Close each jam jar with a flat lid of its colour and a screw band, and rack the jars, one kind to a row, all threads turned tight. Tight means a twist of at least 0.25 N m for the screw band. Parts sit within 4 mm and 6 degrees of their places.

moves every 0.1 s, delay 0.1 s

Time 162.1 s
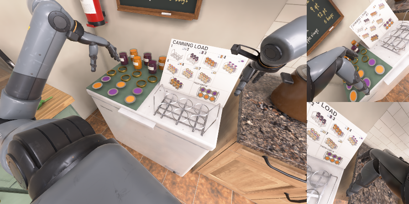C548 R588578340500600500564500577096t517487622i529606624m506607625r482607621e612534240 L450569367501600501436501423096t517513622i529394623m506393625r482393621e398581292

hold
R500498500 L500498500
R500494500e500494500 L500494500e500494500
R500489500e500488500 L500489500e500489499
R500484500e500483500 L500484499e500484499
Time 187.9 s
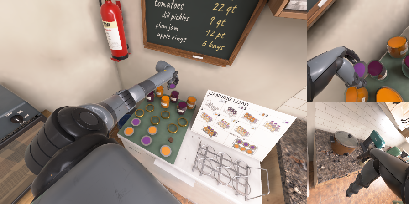C548 R659578225502600500596498527096t517487622i529606623m506607625r482607621e582524145 L538649424501600501430501428063t517494623i527415624m506414625r487459565e471596333

hold
hold
L504503496
L509507490
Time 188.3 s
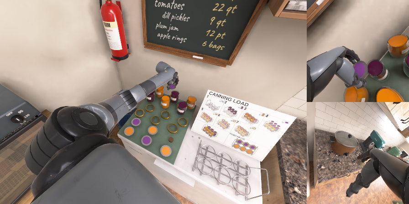C548 R659578225502600500596498527096t517487622i529606623m506607625r482607621e583524145 L538649424501600501431502428063t517494623i527415624m506414625r487459565e471596333

L514510485
L516513482
L514514485
L508513491
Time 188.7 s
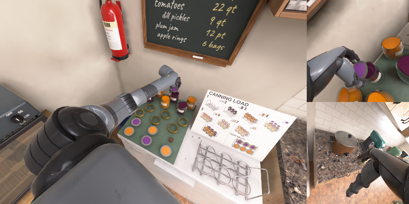C548 R659578225502600500596498527096t517487622i529606623m506607625r482607621e583524145 L544654418501600501430502428063t517494623i527415624m506414625r487459565e472600330

L503512496
L500509499
L500505500
hold
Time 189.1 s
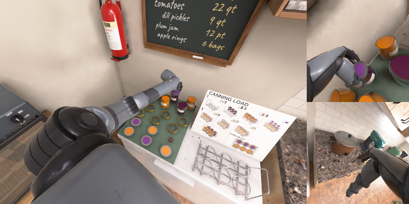C548 R659578225502600500596498527096t517487622i529606623m506607625r482607621e583524145 L545659417501600501431502428063t517494623i527415624m506414625r487459565e473601329

hold
Lt501498500i500501500r500500499
Lt500499500
Lt500501500i500499500m500499500r500500501
Lt500501500i500498500m500498500r500500501
Lt500502500i500498500m500497500
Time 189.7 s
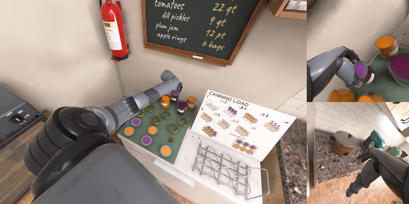C548 R659578225502600500596498527096t517487622i529606623m506607625r482607621e583524145 L546659416501600501430502428066t517496623i527414624m506412625r487460565e473601329

Lt500503500i500497500m500497500
Lt500505500i501494500m500495500
Lt500503500r500500501
Lt500501500
L500494500r500500501
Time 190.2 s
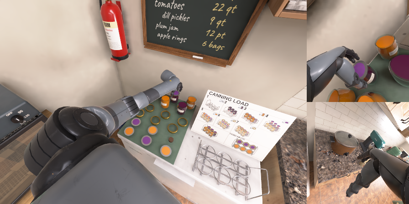C548 R659578225502600500596498527096t517487622i529606623m506607625r482607621e583524145 L546659416501600501430502428075t517499623i528408624m506407625r487460566e473601329

L500486500
L495478494500501500500
L489473484500503500500
L480479470500505500500t500501500i500499500m500499500
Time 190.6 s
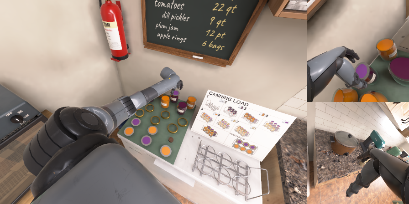C548 R659578225502600500596498527096t517487622i529606623m506607625r482607621e582524145 L543650413501600502429502430075t517499623i528408624m506407625r487459566e466602328

L472493458500506500500
L468506452499507499500
L468513451499508499500
L469518452499508500500
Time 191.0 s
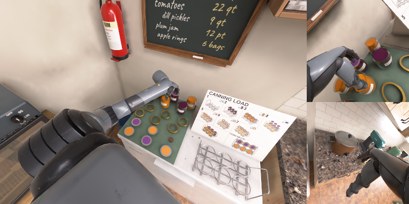C548 R659578225502600500596498527096t517487622i529606623m506607625r482607621e583524145 L531651394502600502422503437077t517500623i528407624m506406625r487459566e445609317

L469520453499508500500
L469521453499508500500
L469521452499507500500
L469521452499507500500
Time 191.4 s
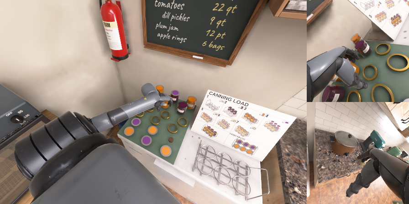C548 R659578225502600500596498527096t517487622i529606623m506607625r482607621e583524145 L518660373502600502416503446077t517500623i528407624m506406625r487459566e427610302

L469521453499508500500
L471520455499507500500
L473518458499506500500
L478515467499505500500
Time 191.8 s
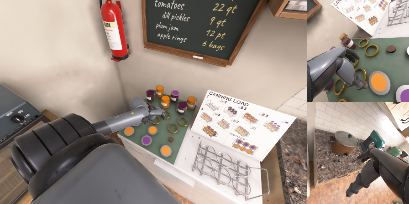C548 R659578225502600500596498527096t517487622i529606623m506607625r482607621e583524145 L505668354503600502411503455077t517500623i528407624m506406625r487459566e413606288

L485510477499504500500
L492506487
hold
hold
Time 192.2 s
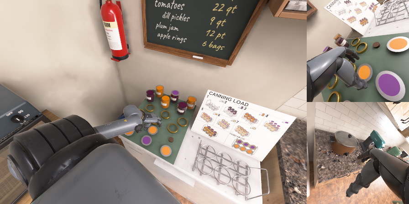C548 R659578225502600500596498527096t517487622i529606623m506607625r482607621e583524145 L501671347503600501409503459077t517500623i528407624m506406625r487459566e409603284

hold
L500501500
L500504500
L501509500500501501500
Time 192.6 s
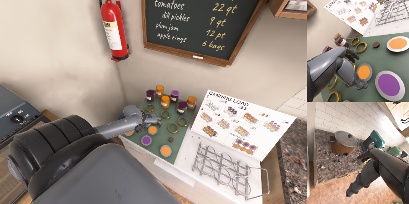C548 R659578225502600500596498527096t517487622i529606623m506607625r482607621e583524145 L501672347503600501409503459077t517500623i528407624m506406625r487459566e410604284

L501514500
L501516500
L501513499
L500509499500500501500
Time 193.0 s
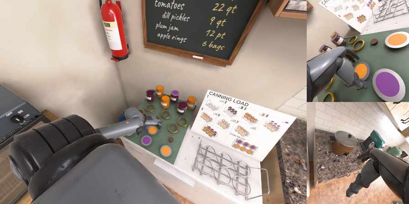C548 R659578225502600500596498527096t517487622i529606623m506607625r482607621e583524145 L502678347502600501409502459077t517500623i528407624m506406625r487459566e412606284

L499505500
hold
L500500500
hold
Lt500496500i500504500m500503500
Lt500494500i499506500m500505500
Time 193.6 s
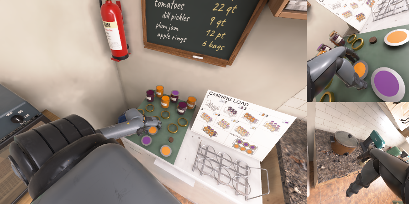C548 R659578225502600500596498527096t517487622i529606623m506607625r482607621e583524145 L501680347501600501409501459076t517500623i528408624m506407625r487459566e412606284

Lt500494500i499506500m500505500
Lt500494500i499506500m500505500
Lt500494500i499506500m500505500
Lt500499500i500501500m500505500
Lt500499500i500501500m500501500
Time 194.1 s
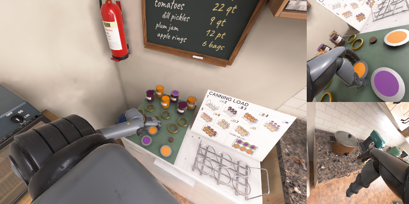C548 R659578225502600500596498527096t517487622i529606623m506607625r482607621e583524145 L501680347501600501409501459063t517494623i527414624m506414625r487459566e412606284

Lt500497500i500502500
Lm500499500r500500499
Lr500500498
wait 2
L500493500
L500484502500499500500
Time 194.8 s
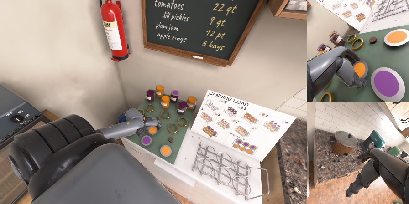C548 R659578225502600500596498527096t517487622i529606623m506607625r482607621e583524145 L501679347501600501409501459064t516494623i527414624m506413625r487459564e412606284

L500476511500497500500
L501471523500496500500
L502472534500494500500
L503476543500493500500
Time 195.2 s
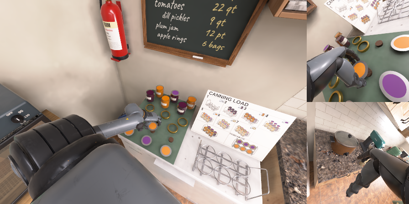C548 R659578225502600501596498527096t517487622i529606623m506607625r482607621e583524145 L502668354501600501411501455064t516494623i527414624m506413625r487460564e412604289

L503480547500492500500
L503481548500491500500
L503483548500491500500
L503484549501491500500
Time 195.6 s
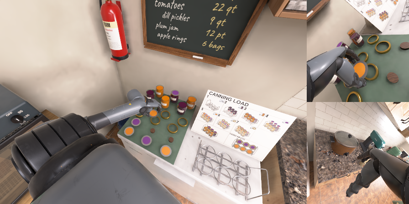C548 R659578225502600500596498527096t517487622i529606623m506607625r482607621e583524145 L503659374501600500417501444064t516494623i527414624m506413625r487460564e418604301

L503485548501491500500
L503486549501491500500
L503486549500491500500
L503486548500491500500
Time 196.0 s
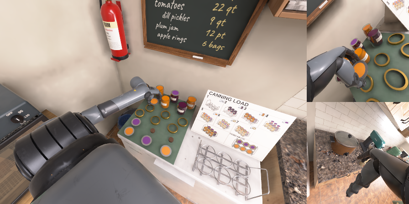C548 R659578225502600500596498527096t517487622i529606623m506607625r482607621e583524145 L504653395501600501425501434064t516494623i527414624m506413625r487460564e428603313

L503486549501491500500
L503487549501491500500
L504488549501491500500
L504491549501491500500
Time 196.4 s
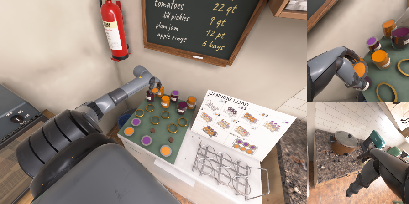C548 R659578225502600500596498527096t517487622i529606623m506607625r482607621e583524145 L505647417502600500435501424064t516494623i527414624m506413625r487460564e441599325

L503496547501491500500t501497501m500501500
L502501543501492501500
L502508529502495501500
L501511514
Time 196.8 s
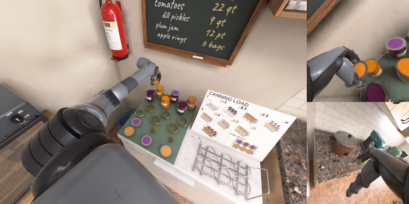C548 R659578225502600500596498527096t517487622i529606623m506607625r482607621e583524145 L506646436502600500445501417063t517494624i527414624m506413625r487460564e458593335

L500509504501499500500
hold
hold
hold
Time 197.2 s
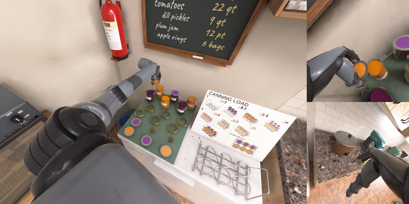C548 R659578225502600500596498527096t517487622i529606623m506607625r482607621e583524145 L507649438502600501446502416063t517494624i527414624m506413625r487460564e460592335

L505504497
L511507493
L517511489
L519513487501501501500
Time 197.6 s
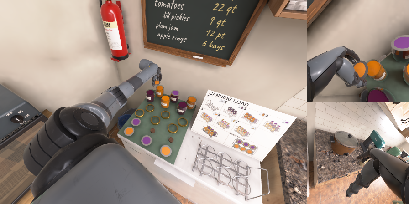C548 R659578225502600500596498527096t517487622i529606623m506607625r482607621e583524145 L510651436501600501446502416063t517494624i527414624m506413625r487460564e461595334

L516514490
L510514494
L504511498
L501509499
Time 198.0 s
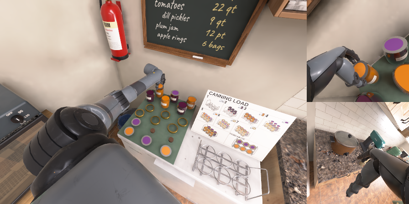C548 R659578225502600500596498527096t517487622i529606623m506607625r482607621e583524145 L516657433500600502445502416063t517494624i527414624m506413625r487460564e463597332

hold
hold
hold
Lt500499500i500501500
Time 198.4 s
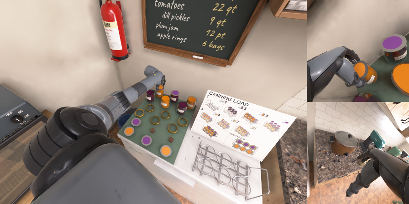C548 R659578225502600500596498527096t517487622i529606623m506607625r482607621e583524145 L516659433501600502445502416063t517494624i527414624m506413625r487460564e464597332

L500500500500499500500t500501500i500501500
Li500499500m500499500
Lt500502500i500498500m500498500
L500500500500501500500t500502500i500497500m500497500
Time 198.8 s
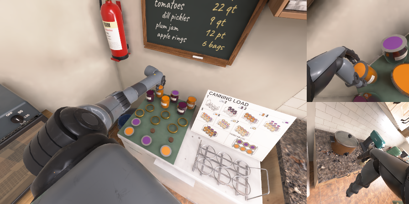C548 R659578225502600500596498527096t517487622i529606623m506607625r482607621e583524145 L516659433501600502446502416066t517495624i527413624m506412625r487460564e464597332

Lt500503500i500497500m500496500
Li500495500m500496500r500500501
Lt500502500r500500502
L500499500
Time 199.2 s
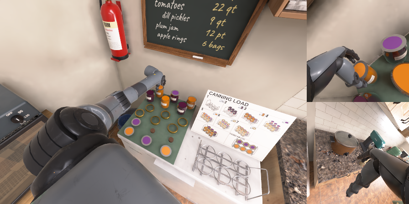C548 R659578225502600500596498527096t517487622i529606623m506607625r482607621e583524145 L516659433501600502445502416073t517498624i528408624m506408625r487460565e464597332

L500492500
L499484500500499500500
L497473496500497500500
L494465490500495500500t500502500i500498501m500498500
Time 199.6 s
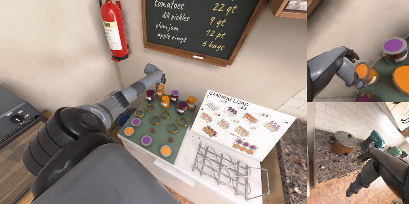C548 R659578225502600500596498527096t517487622i529606623m506607625r482607621e583524145 L515652432501600502447502415074t517499624i528408624m506408625r487459566e460597332

L485470477500487500500
L477481463500479500500i500499500
L471496455500475500500
L471509454500474499500
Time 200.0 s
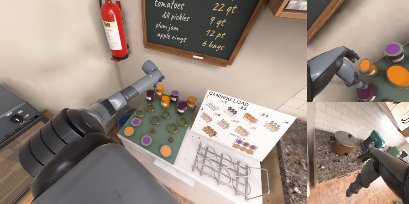C548 R659578225502600500596498527096t517487622i529606623m506607625r482607621e583524145 L505644416500600503477503403078t516500624i528406625m506406625r487459566e445605322

L472518454499474500500
L472522455499475500500
L472524456499475500500
L472526456499475501500e489516462
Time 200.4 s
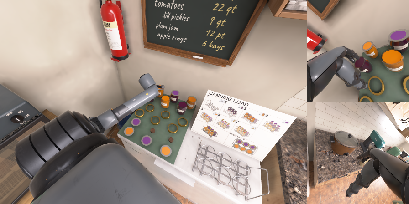C548 R659578225502600500596498527096t517487622i529606623m506607625r482607621e583524145 L494651399500600503510503401078t516501624i528406625m506406625r487459566e437615304

L473525455500475501500e492514463
L473525455500475501500e495513462
L473525455499475500500e497511461
L473525456499476500500
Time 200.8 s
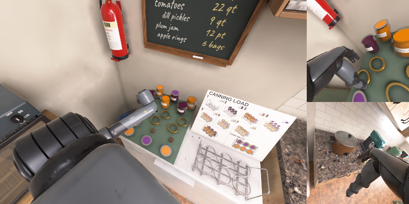C548 R659577225502600500596498527096t517487622i529606623m506607625r482607621e583524145 L482662380500600503546503411078t516501624i528406625m506406625r487459566e434620288

L475523460499478501500
L479520465499480501500
L485515475499485501500
L490510484499491501500
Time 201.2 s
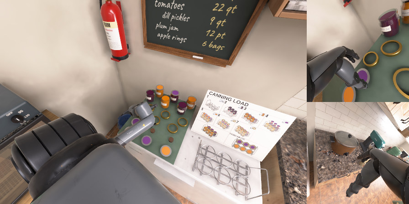C548 R659578225502600500596498527096t517487622i529606623m506607625r482607621e583524145 L473670365499600502569503428078t516501624i528406625m506406625r487459566e435622275

L495505492
L499502498500499500500
L500501500
hold
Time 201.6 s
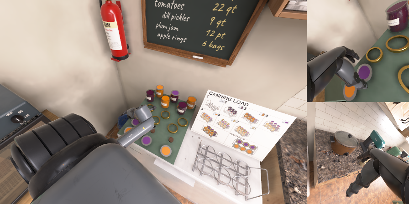C548 R659578225502600500596498527096t517487622i529606623m506607625r482607621e583524145 L472671363498600502572503431078t516501624i528406625m506406625r487459566e435622272

L500501500
L500505500
L499510500499500500500
L499515500e499500503
L500518501
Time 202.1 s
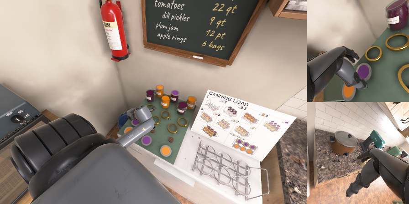C548 R659578225502600500596498527096t517487622i529606623m506607625r482607621e583524145 L471674363498600501572502430078t516501624i528406625m506406625r487459566e435623273

L499516500
L500511500500500499500
L500505499
hold
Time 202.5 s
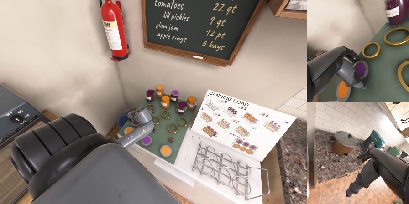C548 R659577225502600500596498527096t517487622i529606623m506607625r482607621e583524145 L471680363499600501572502431078t516501624i528406625m506406625r487459566e435623273

hold
hold
Lt500497500i500505500m500505500
hold
Lt500497500i500505500m500505500
